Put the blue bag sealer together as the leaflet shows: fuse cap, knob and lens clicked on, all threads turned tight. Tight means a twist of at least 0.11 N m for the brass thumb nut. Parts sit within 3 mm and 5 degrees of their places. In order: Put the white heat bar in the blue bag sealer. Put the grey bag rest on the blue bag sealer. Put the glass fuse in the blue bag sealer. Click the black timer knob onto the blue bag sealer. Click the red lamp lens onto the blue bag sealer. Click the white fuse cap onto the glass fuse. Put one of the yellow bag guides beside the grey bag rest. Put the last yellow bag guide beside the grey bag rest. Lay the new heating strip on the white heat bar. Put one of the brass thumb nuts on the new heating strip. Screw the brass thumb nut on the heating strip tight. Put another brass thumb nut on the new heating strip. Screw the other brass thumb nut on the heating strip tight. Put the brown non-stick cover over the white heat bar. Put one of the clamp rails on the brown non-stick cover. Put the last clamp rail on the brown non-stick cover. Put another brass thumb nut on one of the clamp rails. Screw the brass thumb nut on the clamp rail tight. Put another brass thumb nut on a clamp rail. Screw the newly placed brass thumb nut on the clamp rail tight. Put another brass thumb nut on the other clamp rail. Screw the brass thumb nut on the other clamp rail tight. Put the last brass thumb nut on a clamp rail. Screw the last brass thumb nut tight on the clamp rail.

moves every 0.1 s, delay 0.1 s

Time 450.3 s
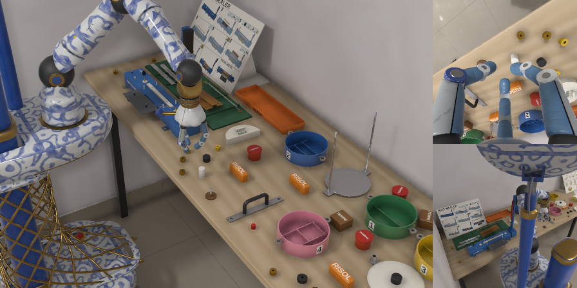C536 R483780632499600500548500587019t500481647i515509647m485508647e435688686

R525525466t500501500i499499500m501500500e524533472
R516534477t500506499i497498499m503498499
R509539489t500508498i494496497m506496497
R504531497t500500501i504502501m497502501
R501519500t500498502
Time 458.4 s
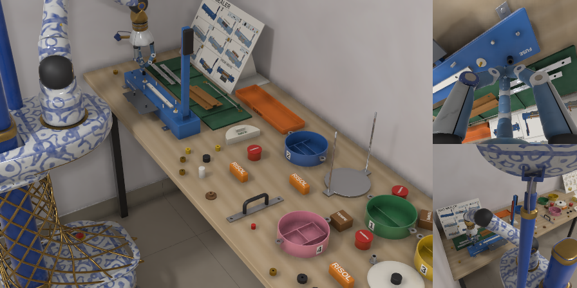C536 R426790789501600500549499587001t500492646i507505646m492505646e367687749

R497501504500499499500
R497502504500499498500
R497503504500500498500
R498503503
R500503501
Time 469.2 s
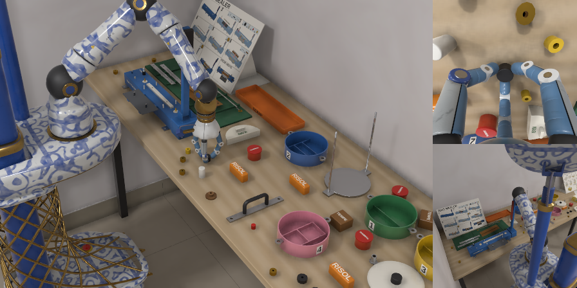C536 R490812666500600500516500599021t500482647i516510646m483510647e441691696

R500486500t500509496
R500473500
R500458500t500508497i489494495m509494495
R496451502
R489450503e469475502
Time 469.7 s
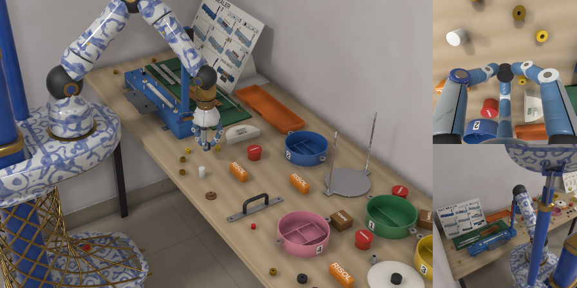C536 R490794666501600500516500599021t500482646i516509646m484510646e432682696

R478457507
R465470512
R455482515
R451492517
R450499519
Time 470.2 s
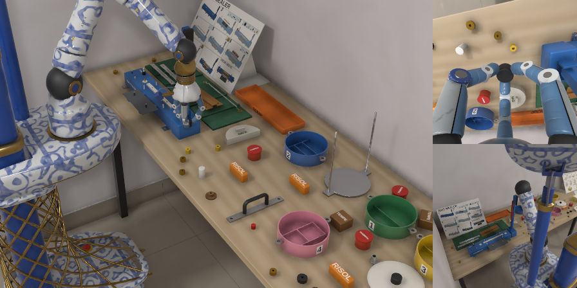C536 R470779673501600500515500599021t500482646i516509646m484509646e408667693

R451500522e457483482
R453500527
R457500533
R462501538500500502500
R467501542
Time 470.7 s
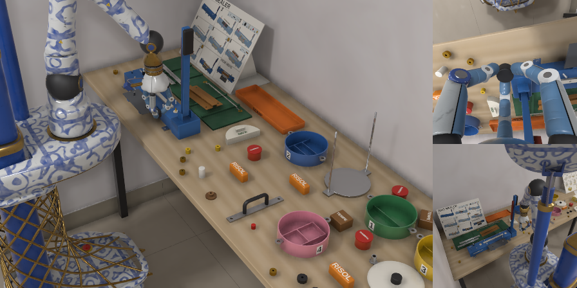C536 R446779689501600500516500599021t500482646i516509646m484509646e389659675

R471500545
R474499547
R476499548
R479499549
R482499550
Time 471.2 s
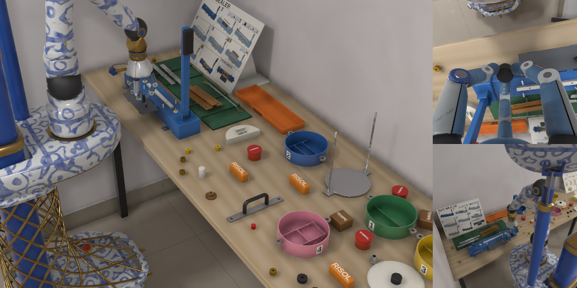C536 R431779715501600499516501599021t500482646i516509646m484509646e386659678

R484499551
R486499552501500500500
R488500553
R489500554
R490500554
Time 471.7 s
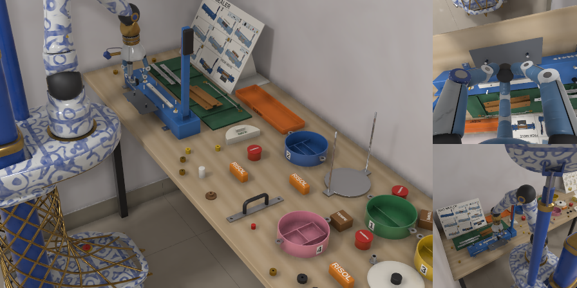C536 R423779743501600499516501599021t500482646i516509646m484509646e379664700

R490500554
R491500553
R491500553e492519532
R490500554e492522532
R490503554e495524532
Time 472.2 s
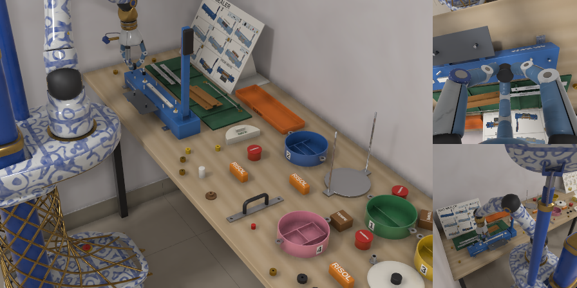C536 R417779773500600499516501599021t500482646i516509646m484509646e374675718

R491508553e498527532
R492518545
R494530532
R497531519
R499524508
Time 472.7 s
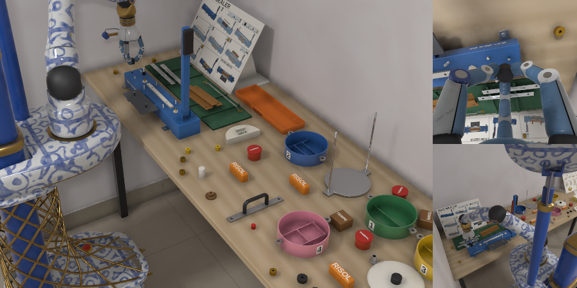C536 R413790793500600499516501599021t500482646i516509646m484509646e374689733

R500515502
hold
hold
hold
hold
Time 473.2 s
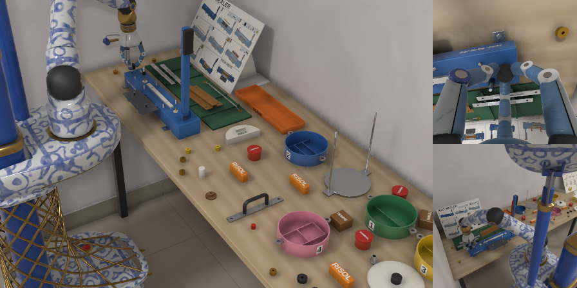C536 R413794794500600500516500599021t500482646i516509646m484509646e374691735

hold
R499502499499500500500t500512495i485492492m513492494
R499505498498500501500t500513494i484492491m514492493
R499505499498500501500
R500504500i484491491m514491492
R500505500
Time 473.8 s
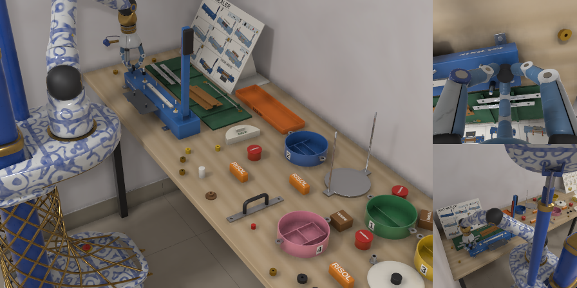C536 R413796793499600497516503599020t500483646i516509646m484509646e375692736

R500505500
R500505500
R500505500
hold
hold
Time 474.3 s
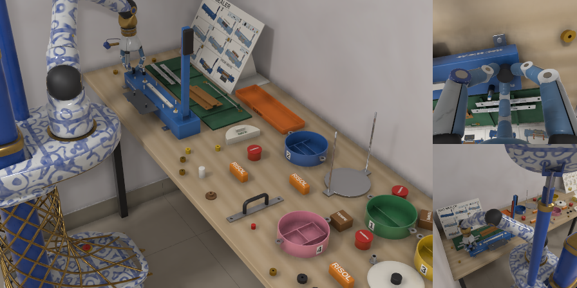C536 R413798793499600497516503599020t500483646i515509646m483509646e375693737

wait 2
R500502500t500515493i482489490m518491491
R500504499500500501500t500518490i479487486m522488487
R500505500i478487486
R500506500
R500508500
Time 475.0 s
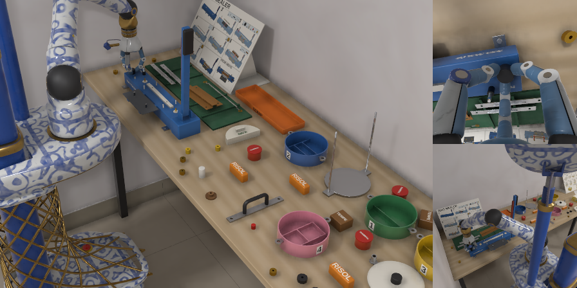C536 R413799793498600498516503599019t500483646i515509645m484509646e376694737

R500509500
hold
hold
R500502500
R500499500
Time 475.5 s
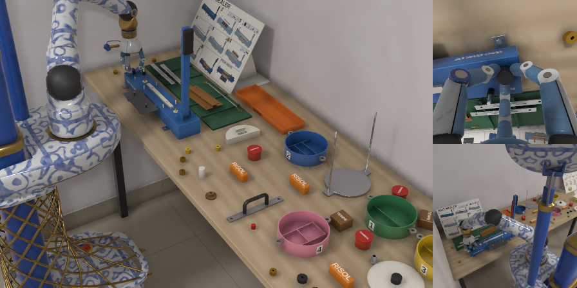C536 R413800793498600498516503599018t500484645i515508645m484509645e376694737

R500496500e497500500
R500494500
hold
hold
Rm523487486
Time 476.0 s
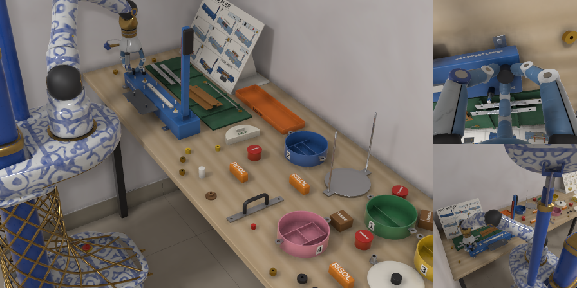C536 R413800793498600497516503599019t500483646i515509645m484509646e375694737

hold
R500499499
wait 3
R500499499
hold
R500499500
hold
R500500500
hold
hold
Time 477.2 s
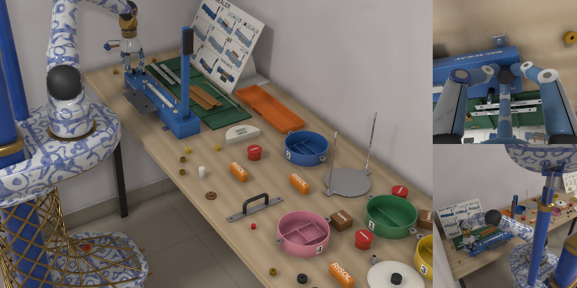C536 R413800793498600497516503599019t500484645i515509645m484509646e375694738

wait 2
R500497500500499500500t500510495i487492493m513493493
R500494500t500501500i499499500m501499500
R500494500t500499500i501500500m499500500
R500494500t500499499i501500499m500501499
R500491499t500499499i501501499m499501499
R500485499t500498499i501501499
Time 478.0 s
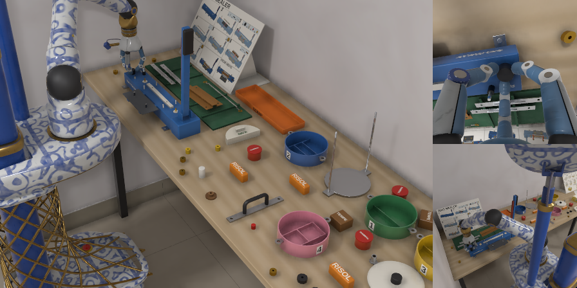C536 R413798793498600498515503599024t500481646i517510646m482510646e375693736

R501471496500501500500t500497500i502501500m498501500
R502460491t500497501i502501501
R507464477t500497501i502501501m498501500
R512476462i502501501e500474474
R515487454e501476473
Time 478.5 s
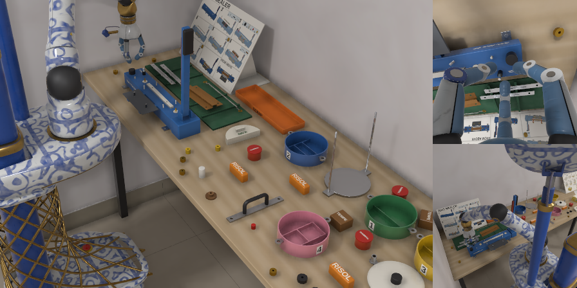C536 R415781786498600498516502599029t500477646i519511646m480512646e375680725

R514495451e504478474
R515499449e506480474
R515501449
R516501449
R516500450499500500500
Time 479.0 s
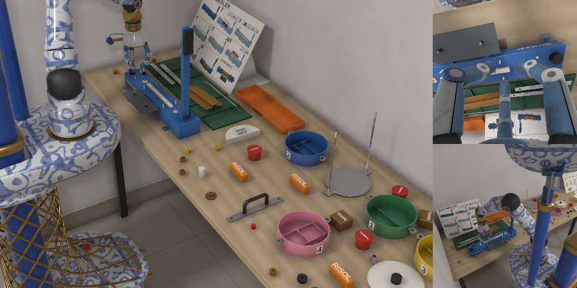C536 R424779759498600499516502599031t500476646i520512646m480512646e379669710

R515500450
R515501449
R516501449e508490474
R515500450e507492475
R515500450e508492474
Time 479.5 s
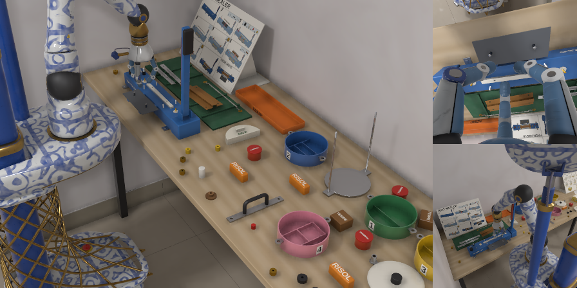C536 R433779731498600499516501599031t500476646i520512646m479512646e385662694

R516501450e509493474
R516501450500500500500e508495475
R515500450e506496477
R515500450499500499500
R516500451
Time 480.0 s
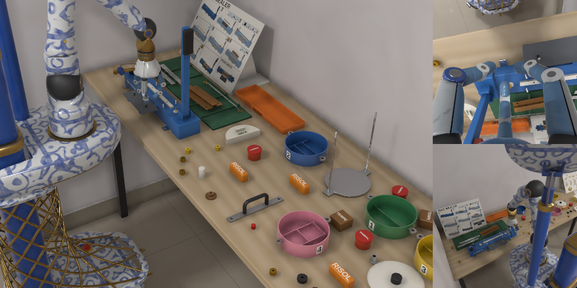C536 R441779703498600500515500599031t500476646i520512646m479512646e389660679

R516501450
R516501450
R515500454
R514500459
R510500470
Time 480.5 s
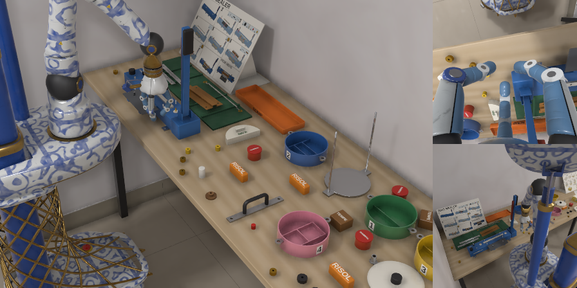C536 R450779677499600500515500599031t500476646i520512646m479512646e393660678

R507500481
R504500491
hold
hold
R500500499
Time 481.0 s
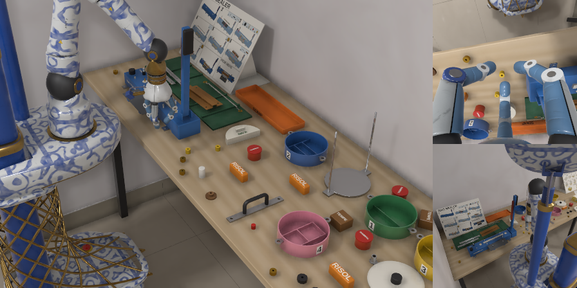C536 R452779670499600499515501599031t500476646i520512646m479512646e394660679

B500499500
R500500500 B500493500
B500482500
B500475499
R501500498501500500500 B500477499
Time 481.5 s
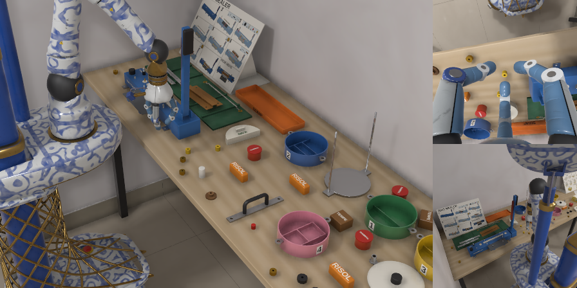C536 R455779665499600498516502599031t500476646i520512646m479512646e398660673

B500487500
hold
hold
hold
hold
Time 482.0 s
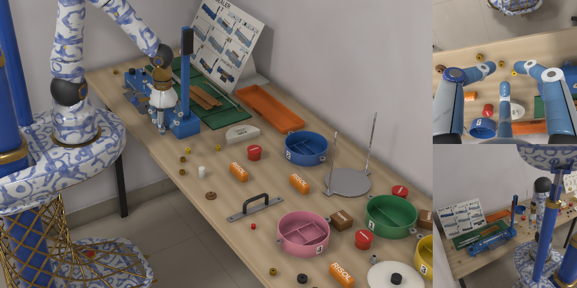C536 R458779661499600499516501599031t500476646i520512646m479512646e400660670

hold
R506500493
R513500485
R521500475
R528499466
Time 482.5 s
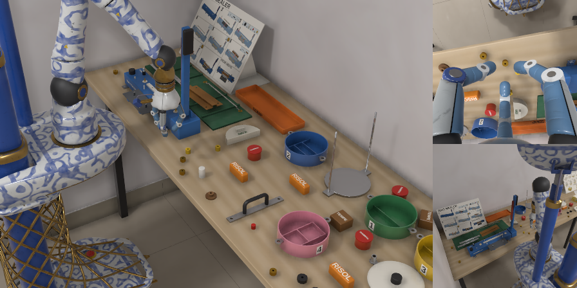C536 R462779657499600499516501599031t500476646i520512646m479512646e406662675

R532499461
R534499460
R533499460e539517498
R533500460e537518494
R533500460e535519488
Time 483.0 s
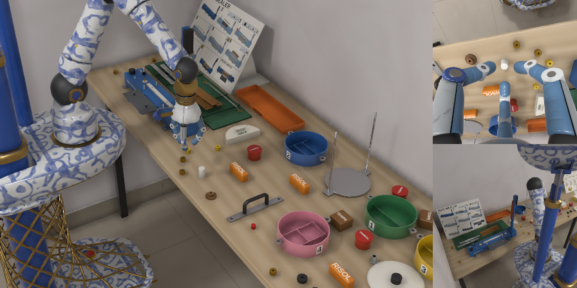C536 R480779635498600500515501599031t500476646i520512646m479512646e429672675

R533499460e533520485
R533499460500500498500e531521482
R533499460
R533499460
R533499461
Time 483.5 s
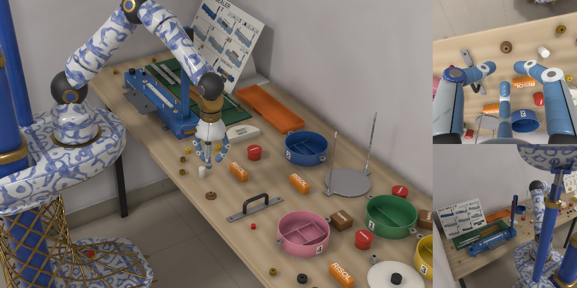C536 R498779613499600501515500599031t500476646i520512646m479512646e447685663

R534499461
R534500461e523532469
R533506461e521537467
R532513464
R526526470
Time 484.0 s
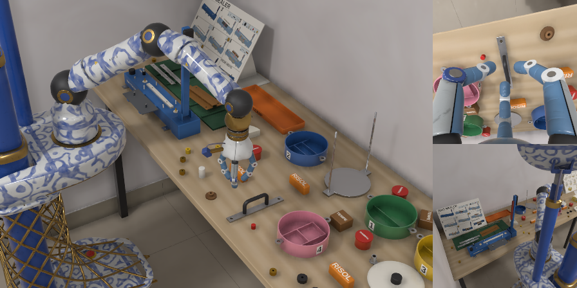C536 R516781591499600501515499599031t500476646i520512646m479512646e460705643

R519538478499500498500
R511542489
R505539496
R502529499
R501518501
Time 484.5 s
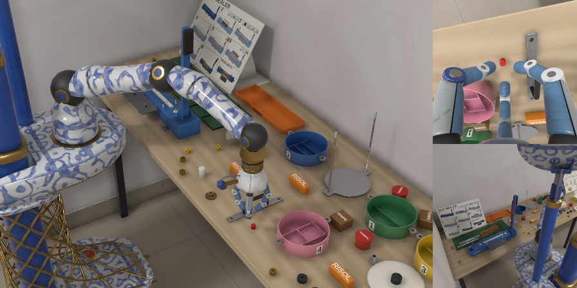C536 R523802583500600501515499599031t500476646i520512646m479512646e463721634

R501508501
hold
hold
hold
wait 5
R502504501t500504500i496497500m503498500
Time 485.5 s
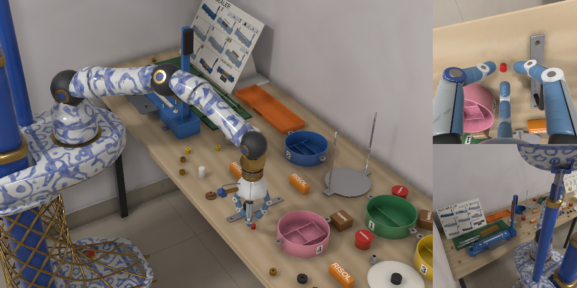C536 R524805583500600500515500599031t500476646i520512646m479512646e464721634

R505508501
R506512500t500504500m503498500
R505515500t500501500i498499499
R503513500t500505498i494497497m506497497
R501508500t500501500i499500500m500500501
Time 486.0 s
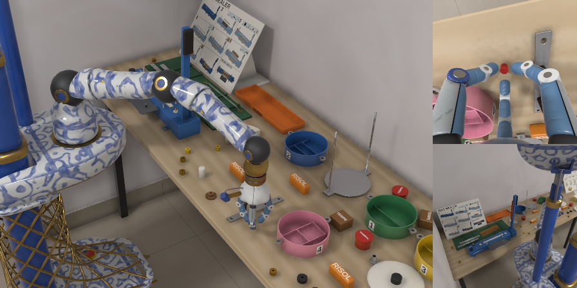C536 R526811583500600500515500599022t500481646i516509646m483510646e464728632

R500504500t500503499i495498499m504498499
Rt500506498i492495497m508495497
Rt500499500i501500500m500499500
Rt500497502i505502502m497502502
Rt500497502i503502502m497502502
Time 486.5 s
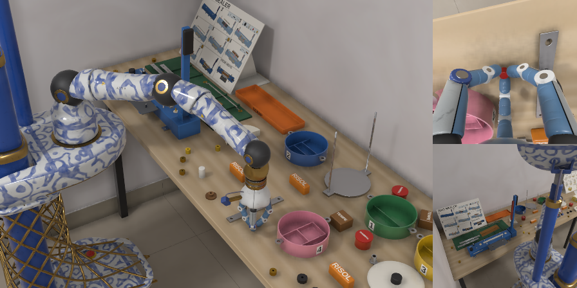C536 R526812583500600500516500599013t500484645i512507645m487507645e464728632

Rt500503499i496498499m504498499
Rt500507497i490495496m509495496
Rt500504501i498499501m503498501
Rt500498501i503501501m498501501
Rt500501499i499499499m502499499
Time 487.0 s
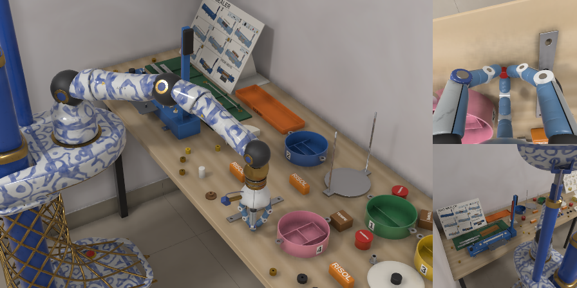C536 R526812583501600500516500599011t500485646i511506646m488507646e464728632

Rt500504497i493496496m507496496
Rt500506498
R500498500t500504499i495497498m505497498
R500490500t500505499i494497498m506497498
R500480500t500505498m506496497
